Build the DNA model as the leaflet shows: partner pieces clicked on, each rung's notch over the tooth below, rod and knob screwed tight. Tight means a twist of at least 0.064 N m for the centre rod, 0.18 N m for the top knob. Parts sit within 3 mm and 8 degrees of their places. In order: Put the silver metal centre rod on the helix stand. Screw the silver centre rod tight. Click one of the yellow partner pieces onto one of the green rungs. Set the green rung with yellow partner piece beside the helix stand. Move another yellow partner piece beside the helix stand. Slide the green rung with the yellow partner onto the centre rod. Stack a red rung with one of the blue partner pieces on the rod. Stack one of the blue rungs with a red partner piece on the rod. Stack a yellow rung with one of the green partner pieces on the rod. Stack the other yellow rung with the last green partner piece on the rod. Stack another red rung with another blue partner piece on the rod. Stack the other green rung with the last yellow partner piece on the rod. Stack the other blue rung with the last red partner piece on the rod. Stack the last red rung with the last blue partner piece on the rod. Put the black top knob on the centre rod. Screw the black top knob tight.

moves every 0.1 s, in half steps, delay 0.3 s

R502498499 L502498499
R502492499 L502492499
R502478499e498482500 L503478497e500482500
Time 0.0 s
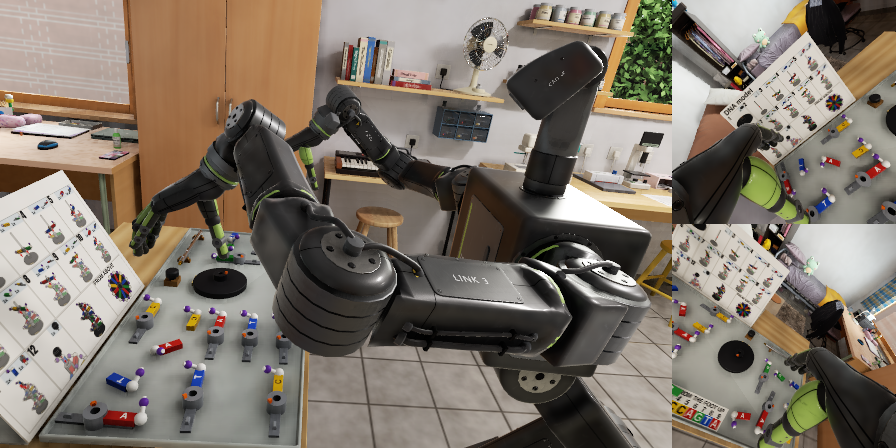C522 R483573495501600500400501503096t515488623i521606624m504606625r487607622l472604602e554567537 L451573400500600500600500497096t515512623i521394624m504394625r487393622l472396602e507545331

R503460497e498466500 L503462497e500466500
R501450496e496456499 L501450496e500456502
R501450496e494458499 L500452498e500456502
R502456499e498460500 L502456499e500458502
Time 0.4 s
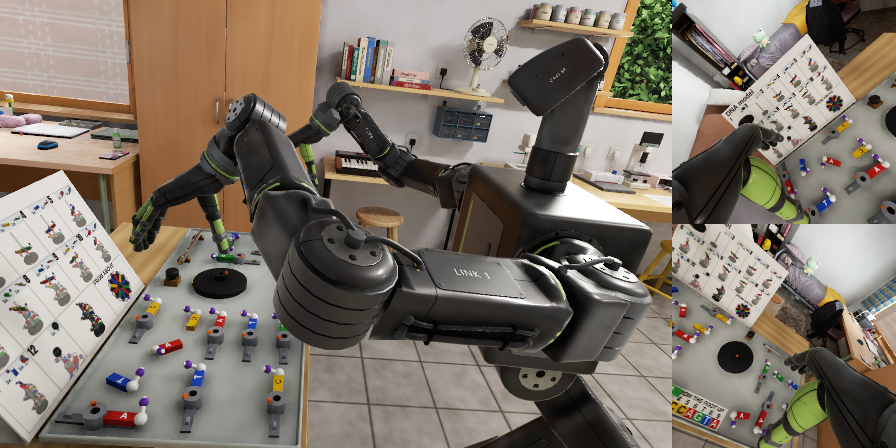C522 R483571495501600499400501503096t515488623i521606624m504606625r487607622l472604602e554566537 L452571401500600500600500497096t515512623i521394624m504394625r487393622l472396602e507544332

R502464499e502464500 L502464499e500464500
R502476499e508470502 L502478499e498474500
hold
L503498497
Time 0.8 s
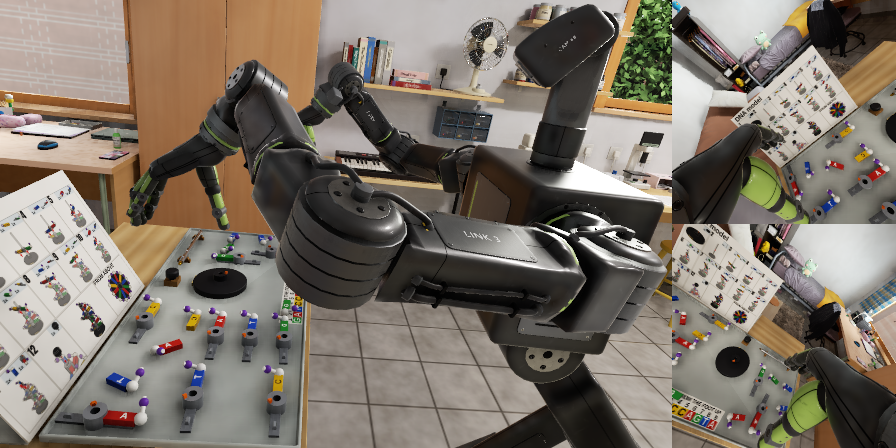C522 R483560495501600500400501503096t515488623i521606624m504606625r487607622l472604602e553556537 L451560400500600500600500497096t515512623i521394624m504394625r487393622l472396602e507534332

R503500497
hold
hold
hold
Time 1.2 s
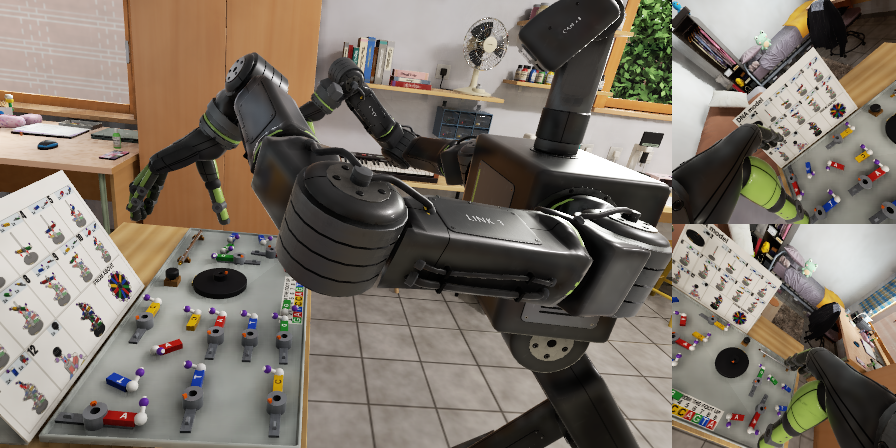C522 R483558495501600500400501503096t515488623i521606624m504606625r487607622l472604602e554552537 L451559400500600500600500497096t515512623i521394624m504394625r487393622l472396602e506530331

Li501500500r500508501l500501501
Li502500500m501500500r500538496l502520507
Lm502500500r502563471l505552498
Li502500500r502553450l507562471
Lr502526452l505540452
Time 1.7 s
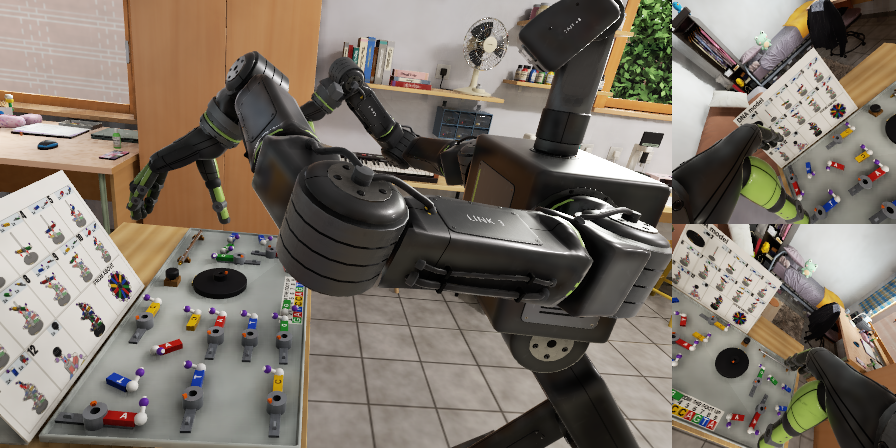C522 R483558495501600499400501503096t515488623i521606624m504606625r487607622l472604602e554552537 L451558400500600500600500497096t515512623i521394624m504394625r487395622l472396602e506530331

Lr501504474l502513464
Ll500500483
Lr500499497
Lr500500498l500499497
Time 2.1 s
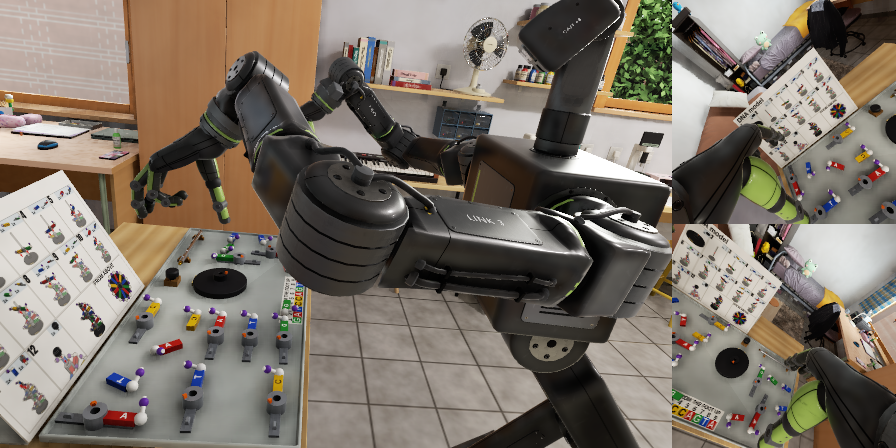C522 R483558495501600499400501503096t515488623i521606624m504606625r487607622l472604602e554552537 L452558400500600500600500497096t515512623i524395624m506394625r489460576l479462578e506530331

Ri501500500r500492501l500499501
Ri502500500m501500500r500462496l502480507
Rm502500500r502437471l505448498
Ri502500500r502447450l507438471 Ll501500500
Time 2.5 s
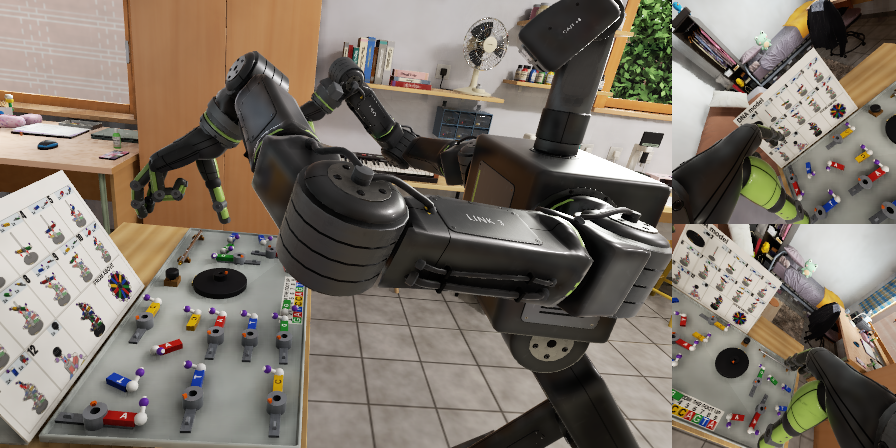C522 R483558495501600499400501503096t515488623i521606624m504606625r487606622l472604602e554552537 L451558400500600500600500497096t515512623i524395624m506394625r490460566l478461560e506530331

Rr502475452l505460452
Rl502487464
Rr501500492l500500483
Rr501500498
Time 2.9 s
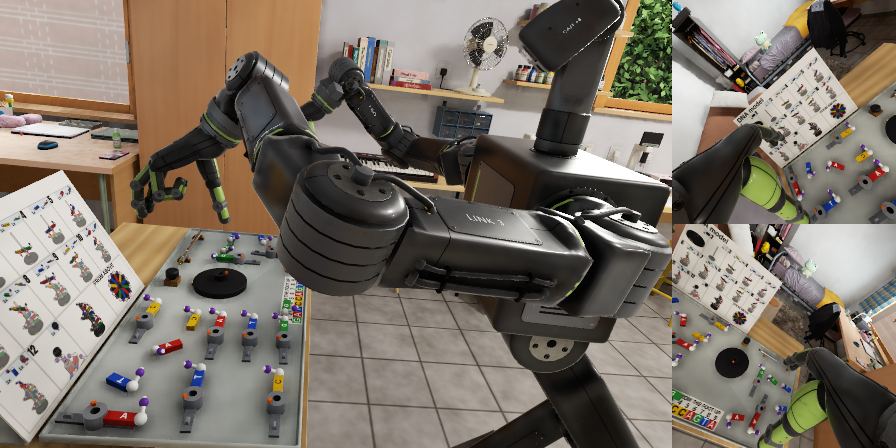C522 R483558495501600499400501503096t515488623i524605624m506606625r489541583l478542588e554552537 L451558400500600500600500497096t515512623i524395624m506394625r490460566l479461560e506530331

Rr500500498l500501497 L502498499
L504498501504500499500
L506500508509500498500
L509504513514500495500e504500493
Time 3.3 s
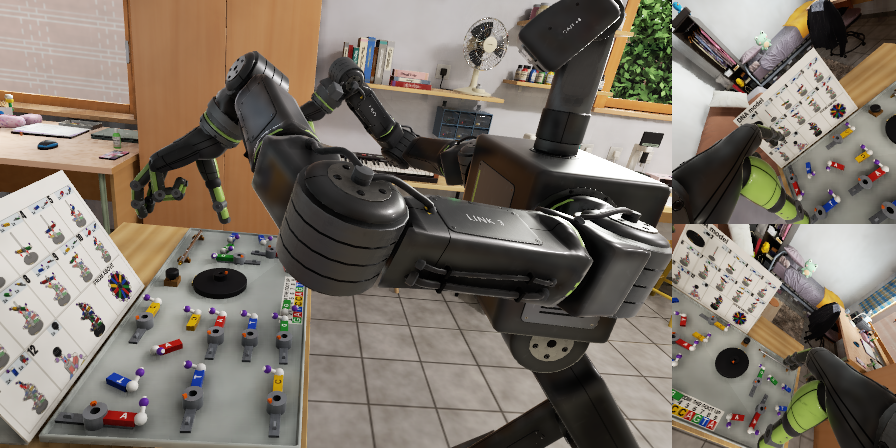C522 R483558495501600499400501503096t515488623i524605624m506606625r490540567l478538561e554552537 L451558400500600500600500497096t515512623i524395624m506394625r490460566l479461560e506530331

Rl501500500 L514506520520502493500e505498489
L518504525525502490500e502504490
L523502532532500485500e503504488
L526502535539498483500e507502481
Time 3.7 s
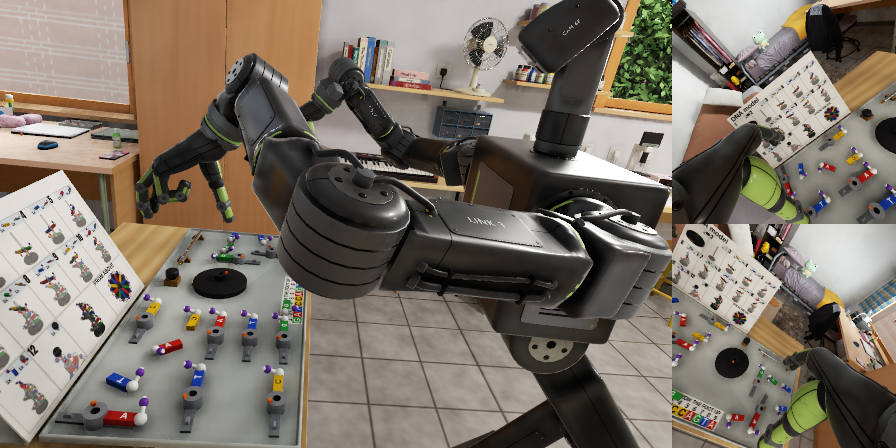C522 R483558495501600499400501503096t515488623i524605624m506606625r490540566l478539560e554553537 L453559403503600508600498496096t515512623i524395624m506394625r490460566l479461560e507531331

L532496539545496478500e507506479
L536488544550494473500e507508479
L538480545555492470500e508510477
L541470543558488465500e511510472
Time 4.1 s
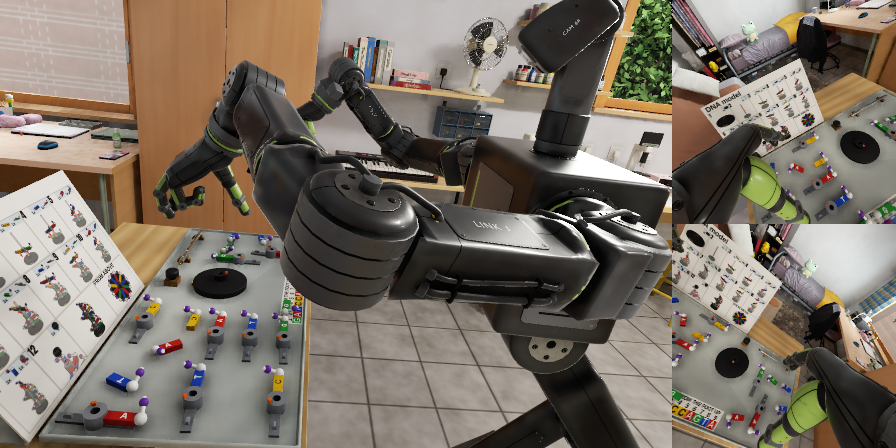C522 R483558495501600499400501503096t515488623i524605624m506606625r490540566l479539560e554553537 L458560412514593534599487495096t515512623i524395624m506394625r490460566l479461560e508531327

L539458541564486458500e511510474
L535446535568482451500e514512468
L527434525571478445500e514512470
L516424512573474440500e516512467
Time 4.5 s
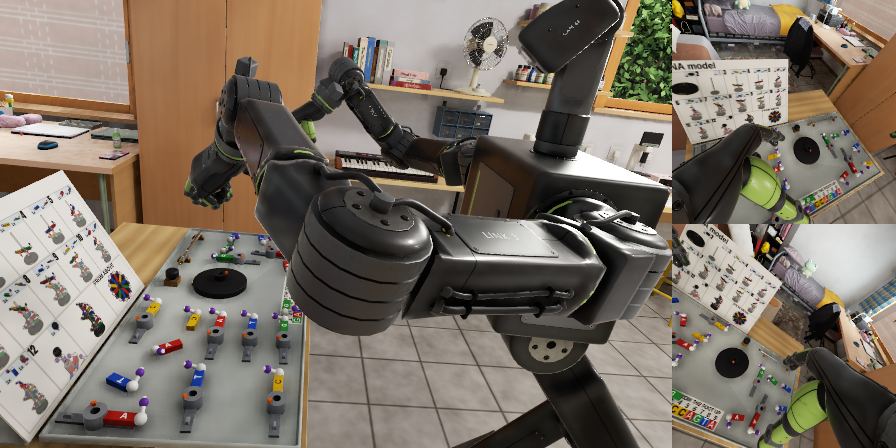C522 R483558495501600499400501503096t515488623i524605624m506606625r490540566l479539560e554553537 L467554424530565570594466492096t515512623i524395624m506394625r490460566l479461560e510533322

L500416498574472434500e519508466
L484414480577468428500e521510464
L466418461579466423500e521514466
L450426442580464419500e520512470
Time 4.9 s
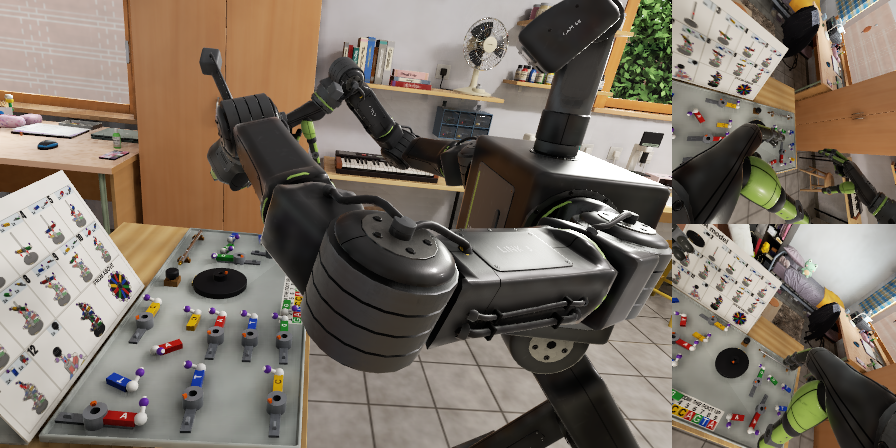C522 R483558495501600499400501503096t515488623i524605624m506606625r490540566l479539560e554553537 L472537430530505595574436480096t515512623i524395624m506394625r490460566l479461560e513534315

L436440426579462414500
L430456417580464409500
L432470417581468405500
L438484427584474403500
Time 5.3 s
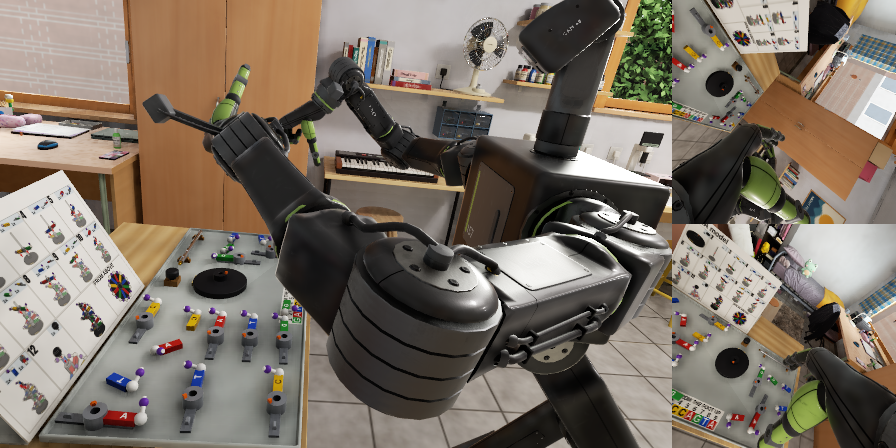C522 R483558495501600499400501503096t515488623i524605624m506606625r490540566l479539560e554553537 L461517420487442581539422450096t515512623i524395624m506394625r490460566l479461560e518536308

L448496442584482401500
L458506453586486402500
L470516462586486404500e497492505
L482528473583486405500e496484507
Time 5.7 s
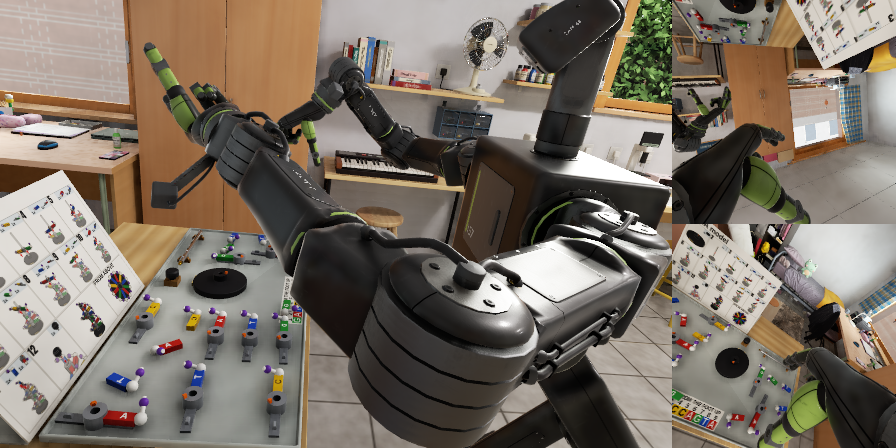C522 R483558495501600500400501503096t515488623i524605624m506606625r490540566l479539560e554553537 L444512402426440531503451413096t515512623i524395624m506394625r490460566l479461560e521536304

L493534478582484409500e497490505
L502544476579482412500e500494502
L510548467572476417500e506496493
L518550451565468421500e509504490
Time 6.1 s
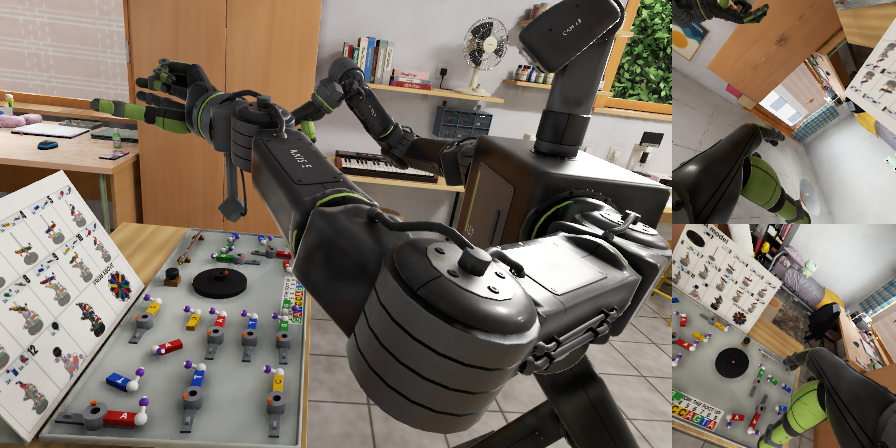C522 R483558495501600499400501503096t515488623i524605624m506606625r490540566l479539560e554553537 L436519393400499499501515401096t515512623i524395624m506394625r490460566l479461560e521534304

L529554433558462426500e515516481
L537558416546460431500e524522471
L547554411531464440500e529526468
L552550414524468446500e530522470
